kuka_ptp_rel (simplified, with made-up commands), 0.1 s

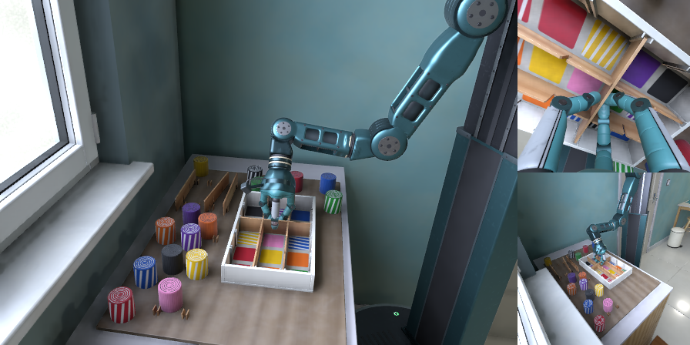R joints 25 17 79 41 -95 93, 474 -103 52, 2 0 -100, -41 -91 -1, 5, tips 0 -14 152, 7 4 150, -8 4 151. Torso joints 748. Base. Camera 817 807 707, -27 -84 -46, -96 29 3

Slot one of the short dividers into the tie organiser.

PTP_REL {A1 0.03, A2 -0.02, A3 0.79, A4 0.06, A5 -0.59, A6 0.47}
GRIP(34.3)
SET_thumb({thumb_x 0.0, thumb_y -5.7, thumb_z -0.2})
SET_index({index_x 6.4, index_y 3.2, index_z 0.7})
SET_middle({middle_x -5.0, middle_y 4.0, middle_z 0.6})
